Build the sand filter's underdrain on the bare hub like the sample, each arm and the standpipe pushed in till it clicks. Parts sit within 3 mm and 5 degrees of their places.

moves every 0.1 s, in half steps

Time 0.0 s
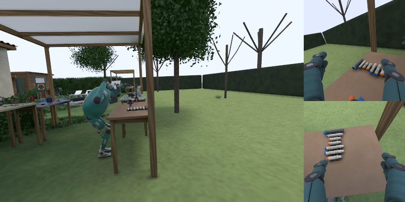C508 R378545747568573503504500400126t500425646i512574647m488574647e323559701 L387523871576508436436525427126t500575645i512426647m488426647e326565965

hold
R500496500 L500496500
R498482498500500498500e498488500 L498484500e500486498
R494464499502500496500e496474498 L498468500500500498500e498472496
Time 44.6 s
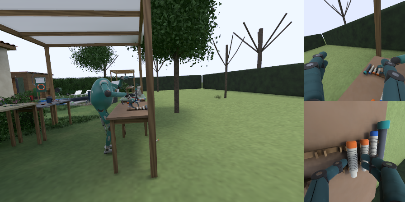C508 R435601797558581509580441512033t500474646i512525647m488525647e346543741 L402488900575508434434525429126t500575645i512426647m488426647e327527990

R510522503
R508516500
R504510500
R502506500
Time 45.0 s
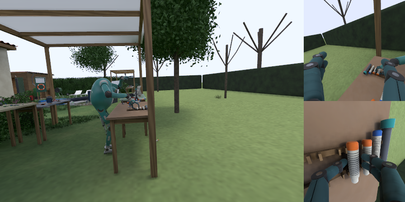C508 R436605797558581509580441512033t500474646i512525647m488525647e347545743 L402488900575508434434525429126t500575645i512426647m488426647e327527990

hold
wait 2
Rt500505500i500495500m500494500
hold
Rt500505500i500495500m500494500
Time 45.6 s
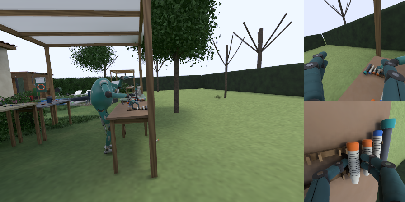C508 R437605797558581509580441512029t500476646i512523647m488523647e347546743 L402488900575508434434525429126t500575645i512426647m488426647e327527990

Ri500495500m500494500
Rt500500499i500495500m500499500
Rt500502499i500499500m500498499
R500502500t500516494i500490496m500488495
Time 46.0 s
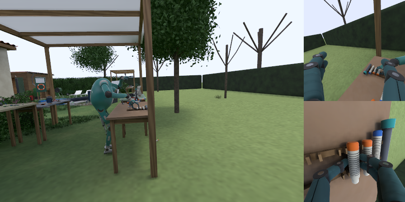C508 R437605797558581509580441512024t500478646i512519647m488519647e347546743 L402488900575508434434525429126t500575645i512426647m488426647e327527990

Rt500530486i500480491m500478490
Rt500537479i500473486m500471486
Ri500473487
R500488500
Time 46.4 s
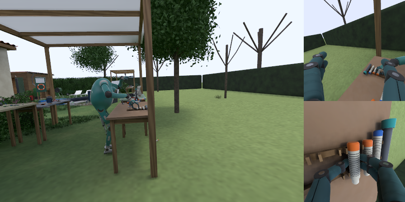C508 R437605797558581509580441512020t500481645i512518646m488518646e347546743 L402488900575508434434525429126t500575645i512426647m488426647e327527990

R500466502t500534480
R498446508500494500500
R491436518502484498500
R480438531504472496500
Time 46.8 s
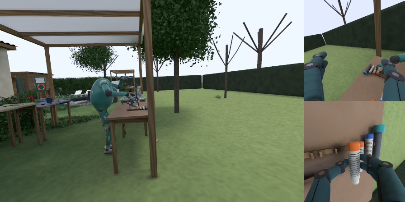C508 R436596799558581512579441516019t500481644i512518646m488518646e348540740 L402488900575508434434525429126t500575645i512426647m488426647e327527990

R468444544508458494500
R459450556508448492500
R450452567509444490500
R442458575509442490500
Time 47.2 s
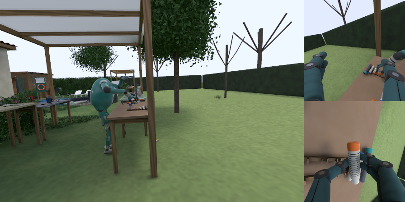C508 R427584811554576536566435538019t500481644i512518646m488518646e345528735 L402488900575508434434525429126t500575645i512426647m488426647e327527990

R434462581509440490500
R427470582506440492500
R421478584504442492500
R415488582504442492500
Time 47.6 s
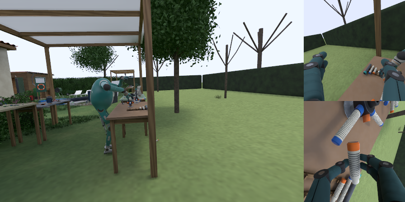C508 R411577829537571560539429559019t500481644i512518646m488518646e347520734 L402488900575508434434525429126t500575645i512426647m488426647e327527990

R414498577504442492500
R412506571504440492500
R414514565502440494500
R417522558500440496500
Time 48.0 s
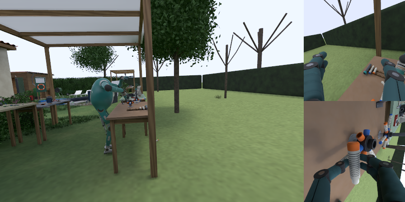C508 R391578845512567573508426567019t500481644i512518646m488518646e351524736 L402488900575508434434525429126t500575645i512426647m488426647e327527990

R423530550500440498500
R432534542500440500500
R442534535500440502500
R454534528498444504500
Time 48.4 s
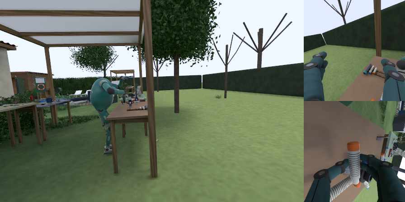C508 R375584854481567572478426563019t500481644i512518646m488518646e357536744 L402488900575508434434525429126t500575645i512426647m488426647e327527990

R465534524498450506500
R477534519500460504500
R489532515500472504500
R495524510500484504500
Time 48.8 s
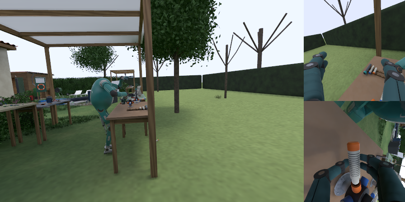C508 R369592858458566562462425554019t500481644i512518646m488518646e364545753 L402488900575508434434525429126t500575645i512426647m488426647e327527990

hold
R500502502
Rt500533481i500472486
R500500500
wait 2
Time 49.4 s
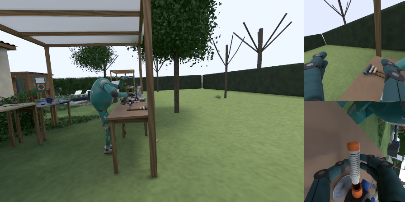C508 R369593859456566561461425553019t500481644i512518646m488518646e364546755 L402488900575508434434525429126t500575645i512426647m488426647e327527990

R504498502500500498500
R508498506
R512498509
R512498509
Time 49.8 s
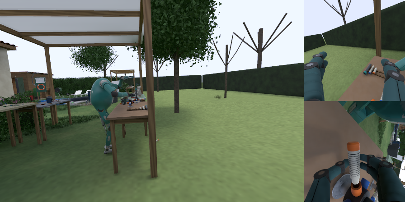C508 R370593860456566561461425553019t500481644i512518646m488518646e365546756 L402488900575508434434525429126t500575645i512426647m488426647e327527990

R514498509
R513500511
R515500513
R517500513
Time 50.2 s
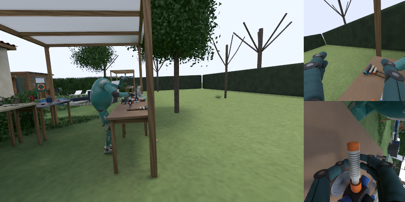C508 R373592862456566561461425553019t500481644i512518646m488518646e367547759 L402488900575508434434525429126t500575645i512426647m488426647e327527990

R519498513500500498500
R517500513
R517498511502500498500
R520496509502502498500
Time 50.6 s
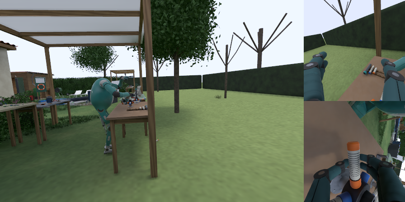C508 R376593864456566560460425553019t500481644i512518646m488518646e369548761 L401488900575508434434525429126t500575645i512426647m488426647e327527990

R523496511502504496500
R525494513t500534480i500473487
R529494516
R529494516504506496500
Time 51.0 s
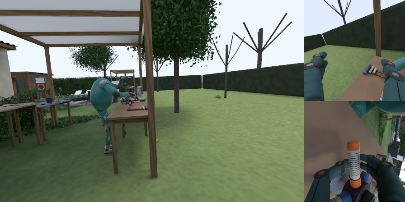C508 R377593864456567560460425553019t500481644i512518646m488518646e370548762 L401488899575507434434525429126t500575645i512426647m488426647e327527990

hold
R529492516
hold
hold
R518494509502504496500
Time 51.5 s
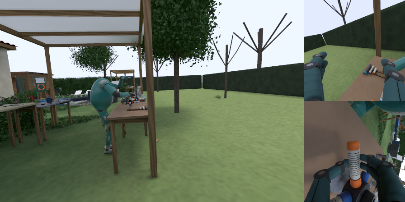C508 R377593864456566561460425553019t500481644i512518646m488518646e369548762 L401488899575507434435525429126t500575645i512426647m488426647e327527990

R506498502500502498500
R500498498500500500500
R494500496
R494500496
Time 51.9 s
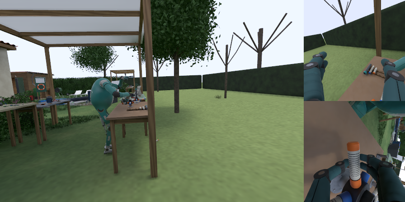C508 R376593864456567561460425553019t500481644i512518646m488518646e369548761 L402488900575508434434525429126t500575645i512426647m488426647e327527991

hold
hold
R496500496t500519492i500486495m500485495
R496498494t500499500i500499500m500499500
Rt500498500i500501500m500501500
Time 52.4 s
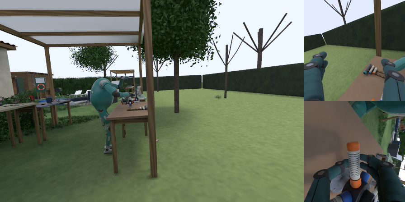C508 R376592864457566561460425553022t500479645i512519647m488519647e369548761 L402488900575508434434525429126t500575645i512426647m488426647e327527990

R496498492t500498500i500502500m500502500
R498496492t500498500i500503500m500503500
R502492492t500497500i500503500m500503500
R511482485t500498499m500502499
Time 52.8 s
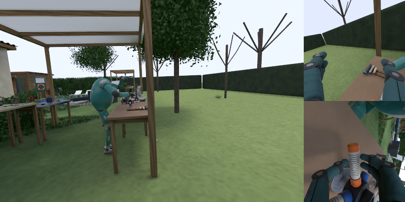C508 R376591862457566561460425553029t500476645i512522647m488522647e368547760 L402488900575508434434525429126t500575645i512426647m488426647e327527990

R519472477500504500500t500499500i500503500m500503500
R525466473500514498500t500499501m500502500
R527464475500528494500t500498501
R531464476500542492500m500501500e473454448
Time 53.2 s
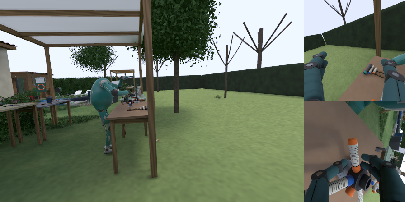C508 R382584857468568566466426559032t500475645i512524647m488524647e366541754 L402488900575508434434525429126t500575645i512426647m488426647e327527990

R535466476500550492500
R544468470502554494500
R550468465502556496500
R558472457502558498500
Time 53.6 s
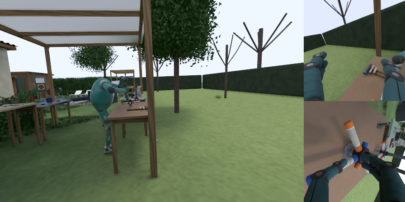C508 R393577850499568574490427567033t500474645i512525647m488525647e359530743 L402488900575508434434525429126t500575645i512426647m488426647e327527990

R563476451502558500500
R569486444502558502500
R573494438502558504500
R576504430500558506500
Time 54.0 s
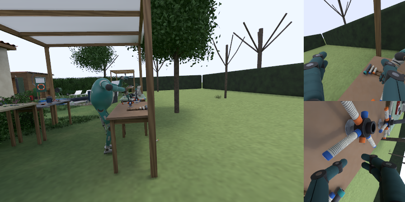C508 R409575838528568568520426564033t500474645i512525647m488525647e353521737 L402488900575508434434525429126t500575645i512426647m488426647e327527990

R578510422498558508500
R576518420497556510500
R573528418495558510500
R567534417493558510500
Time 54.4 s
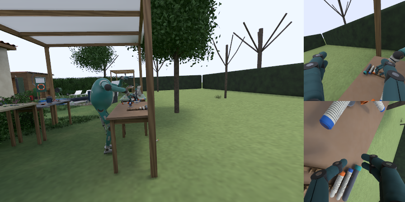C508 R425580820548572550551431551033t500474645i512525647m488525647e350521735 L402488900575508434434525429126t500575645i512426647m488426647e327527990

R560534419493558512500
R554536427493558512500
R548536434493558510500
R539536446493552510500
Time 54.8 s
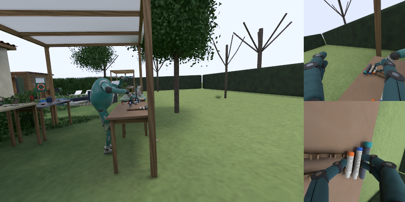C508 R437588805557578524573438528033t500474645i512525647m488525647e350530738 L402488900575508434434525429126t500575645i512426647m488426647e327527990

R530532458496544508500
R524532469496532506500
R519528477496522504500
R511518489498512502500
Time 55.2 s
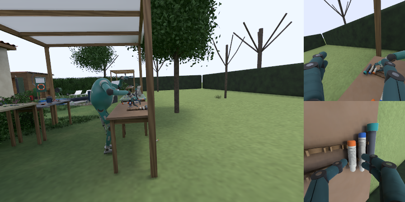C508 R442594798557581509580442513033t500474645i512525647m488525647e353537742 L402488900575508434434525429126t500575645i512426647m488426647e327527990

hold
R500500500
hold
R500500500
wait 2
R504510502
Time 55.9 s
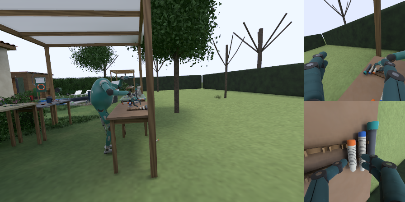C508 R442595798557581509580442513033t500474645i512525647m488525647e353538742 L402488900575508434434525429126t500575645i512426647m488426647e327527990

R510520503
R514528503500500498500
R516530503
R516530503
